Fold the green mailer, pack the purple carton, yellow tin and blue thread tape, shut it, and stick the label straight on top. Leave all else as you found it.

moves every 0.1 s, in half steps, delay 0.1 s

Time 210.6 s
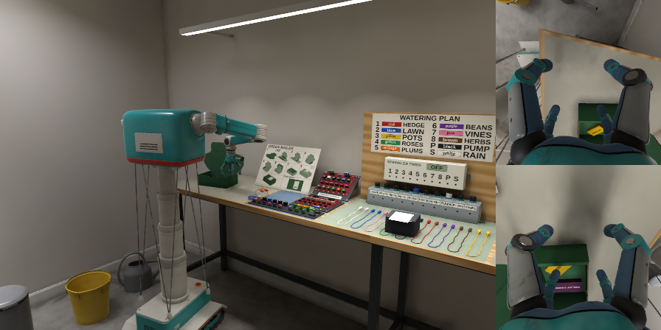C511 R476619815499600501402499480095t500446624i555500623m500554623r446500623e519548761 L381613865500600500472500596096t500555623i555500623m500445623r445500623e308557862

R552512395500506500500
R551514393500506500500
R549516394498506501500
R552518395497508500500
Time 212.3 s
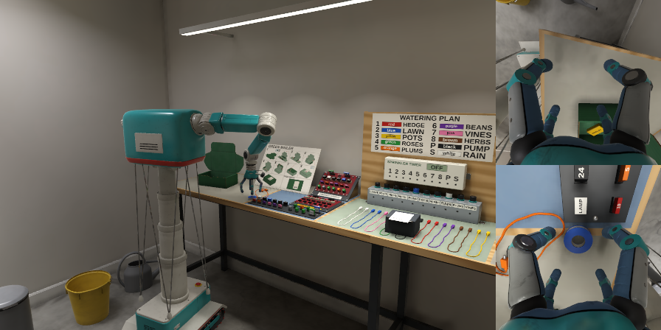C511 R506632757500600500400500492087t500451624i551500623m500551623r449500623e527530706 L381613865500600500472500596096t500555623i555500623m500445623r445500623e308557862

R499522498i495500500m500495500r505500500
R500522500i495500500m500495500r505500500
R500520500t500502500i495500500m500495500r505500500
R499518498t500503500i495500500m500495500r505500500
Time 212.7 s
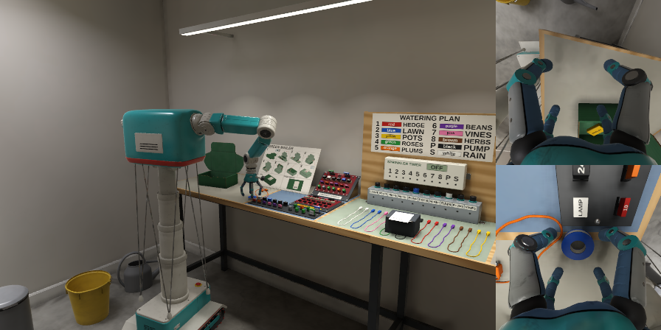C511 R506638757500600500400500492080t500452624i545500623m500545623r455500623e527534707 L381613865500600500472500596096t500555623i555500623m500445623r445500623e308557862

R500512497t500503500i495500500m500495500r505500500
R503506497t500504500i495500500m500495500r505500500
R503502497t500505500i495500500m500495500r505500500
R502498496t500505500i495500500m500495500r505500500
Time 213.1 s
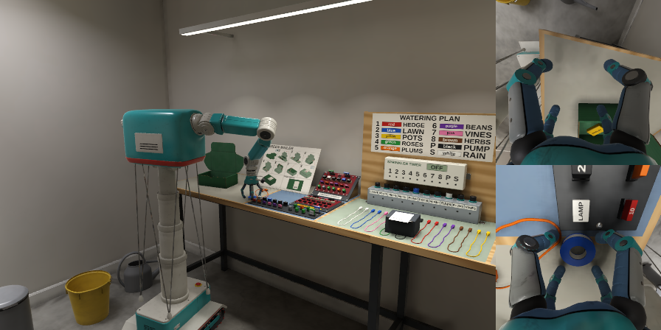C511 R507640757500600500400500493070t500456624i540500623m500540623r460500623e527536707 L381613865500600500472500596096t500555623i555500623m500445623r445500623e308557862

R502496496t500505500i495500500m500495500r505500500
R505498496t500505500i495500500m500495500r505500500
R503498497t500506500i495500500m500495500r505500500
R502498496t500506500i495500500m500495500r505500500
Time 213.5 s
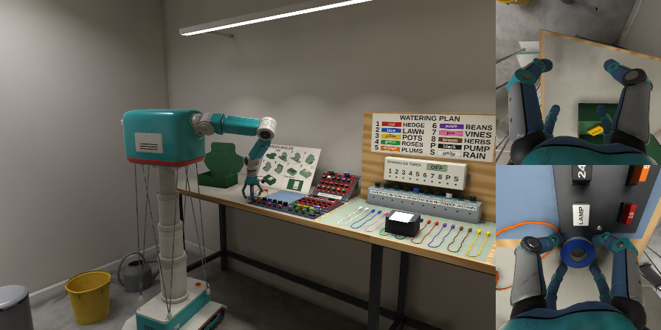C511 R507640756500600500400500492058t500462624i534500623m500534623r466500623e527536707 L381613865500600500472500596096t500555623i555500623m500445623r445500623e308557862

R502498496t500506500i495500500m500495500r505500500
Rt500506500i495500500m500495500r505500500
Rt500506500i501500500m500494500r501500500
Rt500503499i496500499m500495499r505500499
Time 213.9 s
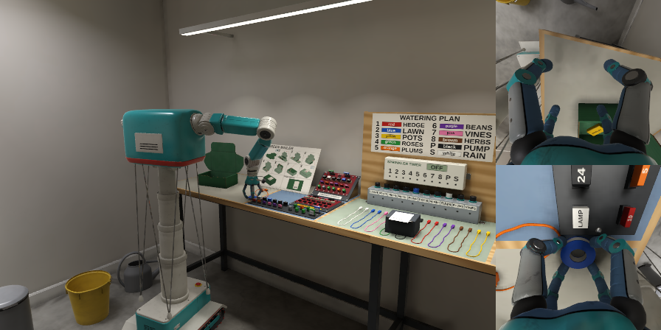C511 R508640756500600500400500492048t500469624i531500623m500530624r469500624e527536707 L381613865500600500472500596096t500555623i555500623m500445623r445500623e308557862

R502496499t500507497i489500496m500489496r511500496
R500490500t500512495i482500494m500483493r517500494
R498482501i482500494m500482493r517500494
R496470501t500511496m500484494
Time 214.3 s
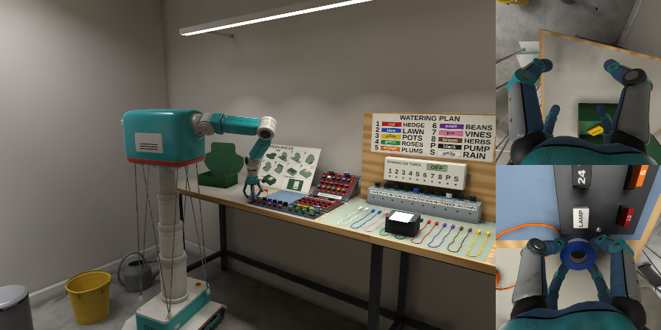C511 R508639756500600500400500492044t500471623i529500622m500528623r471500623e527535706 L381613865500600500472500596096t500555623i555500623m500445623r445500623e308557862

R492460507
R472460532500498500500e504494520
R450466562500496500500e509518547
R441470575500494500500
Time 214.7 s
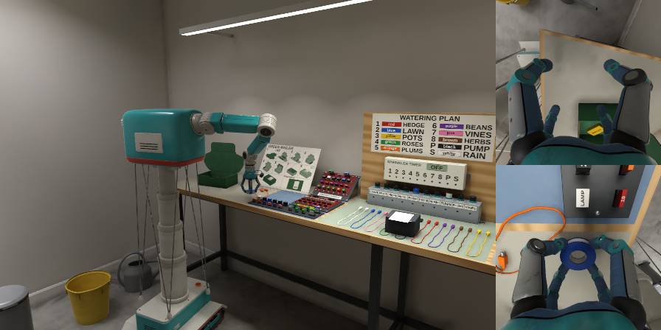C511 R503632761500600500400500491043t500471623i528500622m500528623r472500623e528532707 L381613865500600500472500596096t500555623i555500623m500445623r445500623e309556862

R440470578500494500500
R440472578500494500500
R440474578500494500500
R442476579500496500500
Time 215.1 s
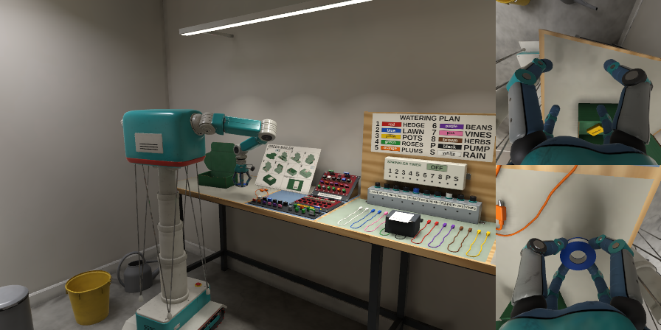C511 R490626778500600500401500487043t500471623i528500622m500528623r472500623e529540722 L381613865500600500472500596096t500555623i555500623m500445623r445500623e308557862

R442478579500496500500
R442480579500494500500
R442480579
R442482579500496500500
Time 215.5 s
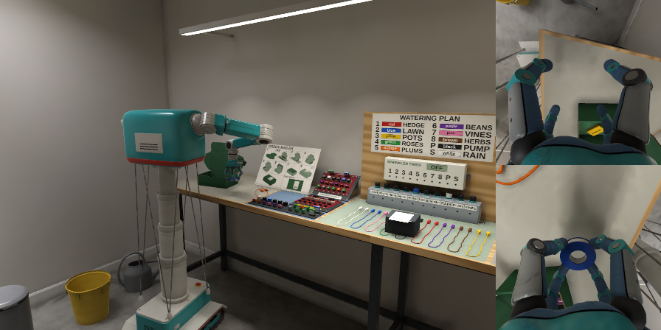C511 R477621796500600500401500484043t500471623i528500622m500528623r472500623e526547742 L381613865500600500472500596096t500555623i555500623m500445623r445500623e308557862

R441484582502494499500
R440486583502494499500
R443488581500496500500e450506586
R441490582501496502500e446502581
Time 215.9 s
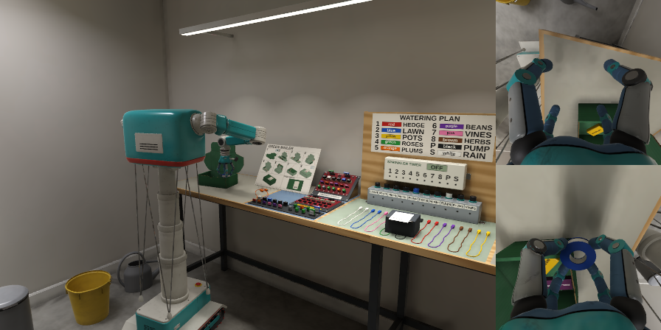C511 R464618814500600500402500480043t500471623i528500622m500528623r472500623e517551762 L381613865500600500472500596096t500555623i555500623m500445623r445500623e308557862

R441492582503494500500
R441494582502494499500
R441494582502496499500
R441496582503496500500
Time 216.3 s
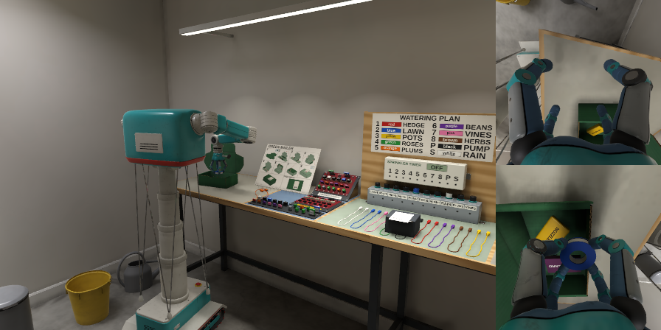C511 R451617833500600500403500476043t500471623i528500622m500528623r472500623e504552780 L381613865500600500472500596096t500555623i555500623m500445623r445500623e309557862

R443498581501496502500
R449500570500496500500
R459500556502496499500
R478500532
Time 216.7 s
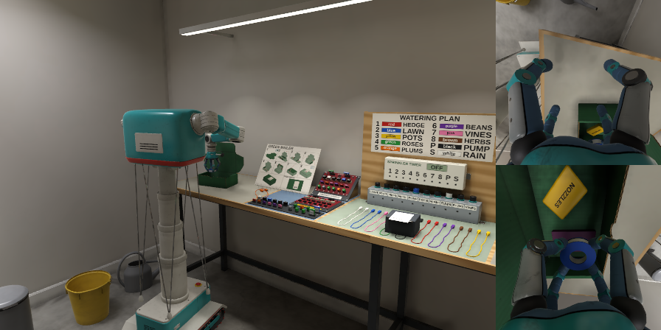C511 R439618849500600499404500473043t500471623i528500622m500528623r472500623e487552793 L381613865500600500472500596096t500555623i555500623m500445623r445500623e309557862

hold
hold
hold
R499530498
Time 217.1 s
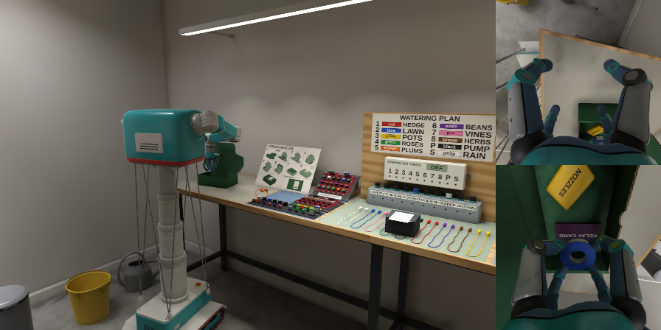C511 R437618852500600500404500473043t500471623i528500622m500528623r472500623e481552795 L381613865500600500472500596096t500555623i555500623m500445623r445500623e309557862

R499560498
R499570498
R500562500
R500546500
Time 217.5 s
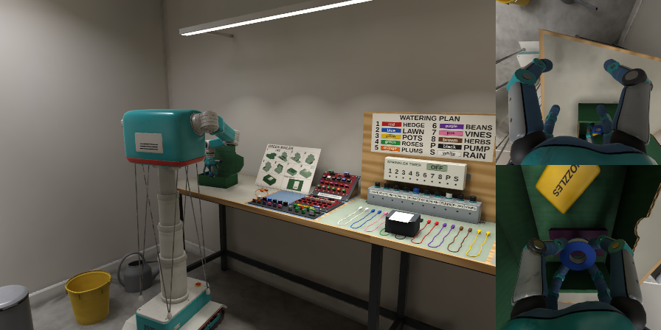C511 R437631852500600499404500473043t500471623i528500622m500528623r472500623e478557794 L381613865500600500472500596096t500555623i555500623m500445623r445500623e308557862

R500530497
R500512497
hold
R502500499
hold
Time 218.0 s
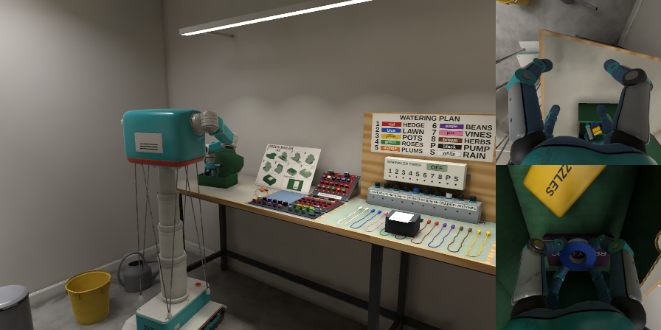C511 R437636852500600500404500473043t500471623i528500622m500528623r472500623e476561794 L381613865500600500472500596096t500555623i555500623m500445623r445500623e308557862

Rt500508497i488501496m500488496r512501496
R500498497t500503499i496500499m500496499r504500499
Rt500499500i501500500m500501500r499500500
R500498500t500498500i502500500m500502500r498500500
Rt500497500i503500500m500503500r497500500
R499496498t500496500i504500500m500504500r496500500
Rt500489500i511500500m500512500r489500500
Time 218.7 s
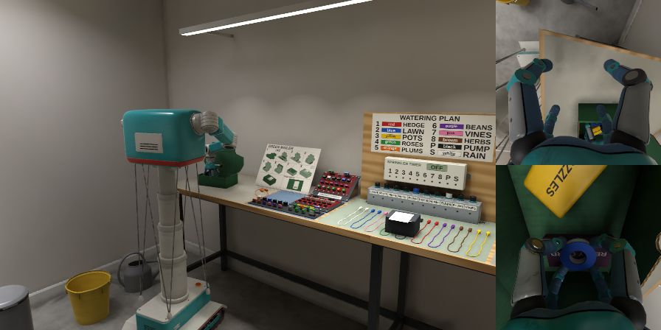C511 R437636852500600500404500473049t500468623i531500623m500530623r469500623e475561794 L381613865500600500472500596096t500555623i555500623m500445623r445500623e308557862

R499492498t500491500r490500500
R500490500r492500500
R500488500i504500500m500504500
R500484497t500499500
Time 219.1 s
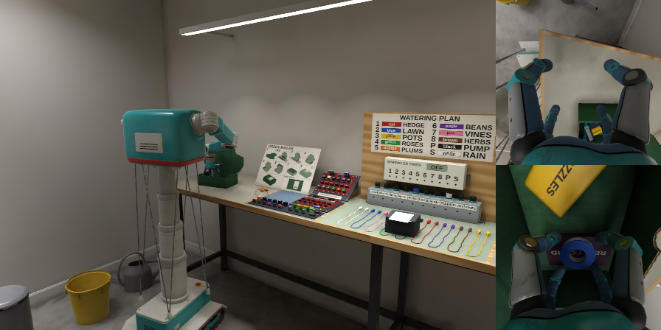C511 R437636852500600500404500473069t500459623i541500623m500541623r459500623e476561794 L381613865500600500472500596096t500555623i555500623m500445623r445500623e308557862

R499462498
R499440498e522466507
R499428498
R497432497
